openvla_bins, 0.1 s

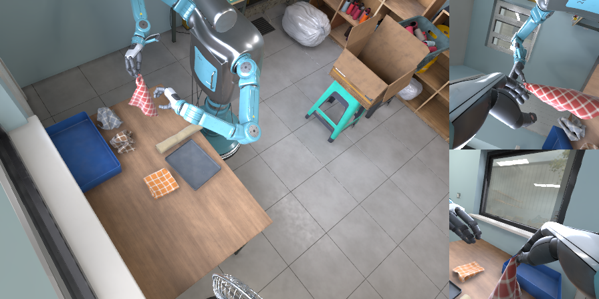R -399 -343 1447, 10 93 35, -52 35 -78, 0, tips 13 42 125, 17 51 125, 3 50 125. L -291 -218 1419, -75 15 64, 28 95 11, 33, tips 15 -23 124, 21 -70 125, 4 -71 125. Base. Camera 1505, 13 -48 -87

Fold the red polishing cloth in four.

127 127 127 128 126 133 0 128 128 128 128 128 128 128 128 128 128 131 130 134 126 116 87 128 128 128 128 128 128 128 128 128 128 128 128
